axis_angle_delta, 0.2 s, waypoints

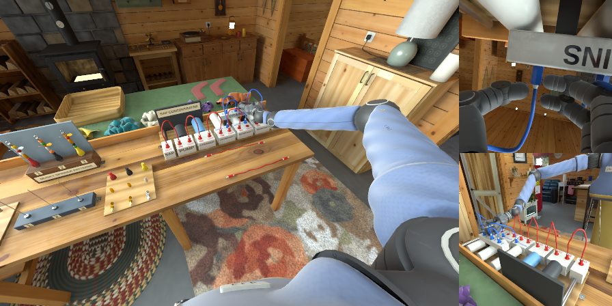R 1125 -432 148, 97 -5 -24, 3 100 -8, 16, tips 0 -21 159, 15 19 160, -15 17 160. Base. Head -16 46. Camera 124 -18 761, 67 -19 -72, -28 -96 0

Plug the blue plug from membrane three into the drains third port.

position: -1.4 0.2 0.3; rotation: 0.27 0.93 0.26 0.2; gripper: 2.8; thumb: 0.0 -0.4 0.0; index: 0.0 0.5 0.0; middle: 0.0 0.6 0.0
base: 0.0 0.0 0.0
